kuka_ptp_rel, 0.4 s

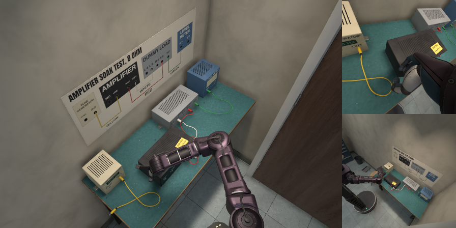R joints 82 49 -103 104 61 -71 125, 507 -185 159, -2 42 -91, 50 -78 -38, 11, tips 14 23 90, 14 56 91, 6 37 62, -8 34 56, -18 32 50. Torso joints 780. Base. Camera 119 108 1234, 41 -47 -78, -77 -64 -2

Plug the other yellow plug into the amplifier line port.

PTP_REL {A1 -3.45, A2 -12.98, A3 -1.68, A4 -6.95, A5 -11.12, A6 4.44, A7 -6.57}
